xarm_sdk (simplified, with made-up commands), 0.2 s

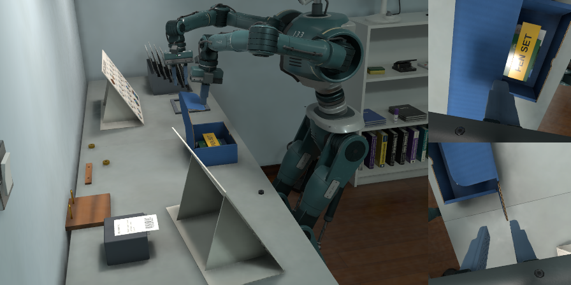R 519 -169 240, -1 16 -99, 100 -3 -1, 30. L 469 36 222, 17 0 -99, -99 2 -17, 0. Base. Camera 768 1681 786, -18 -90 -40, -98 21 -4
right.set_servo_cartesian([518.7, -168.7, 240.3, -179.3, -9.4, 88.2])
right.set_gripper_position(234)
left.set_servo_cartesian([469.2, 36.0, 221.7, -170.2, 0.2, -91.2])
left.set_gripper_position(0)
base.move(0.0, 0.0, 0.0)

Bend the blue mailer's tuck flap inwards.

right.set_servo_cartesian([518.8, -168.6, 240.0, -179.3, -9.4, 88.2])
left.set_servo_cartesian([467.1, 36.9, 228.7, -170.3, 0.3, -91.2])
base.move(0.1, 0.0, 0.0)
